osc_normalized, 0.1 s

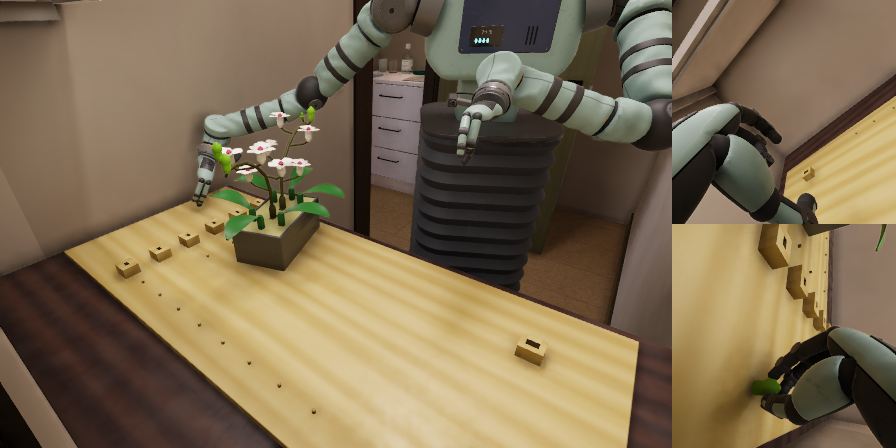R 156 -759 38, 19 -46 -87, 92 38 0, 9, tips 13 28 104, 20 53 105, 5 47 105. L 383 -100 257, 44 -20 -88, -84 24 -48, 39, tips 13 -4 96, 13 -75 97, 5 -36 62. Base. Camera 1007 -193 474, -85 -17 -49, -19 98 -3

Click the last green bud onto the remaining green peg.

[0.000, 0.003, 0.026, 0.000, 0.000, 0.000, 1.00, -0.004, 0.006, -0.001, 0.000, 0.000, 0.000, 0.000, -0.006, -0.002, 0.000, 0.000, 0.000, 0.000, 0.000, 0.000, 0.03, 0.000, 0.000, 0.000, 0.000, 0.000, 0.000, 0.000, 0.000, 0.000, 0.000, 0.000, 0.000]
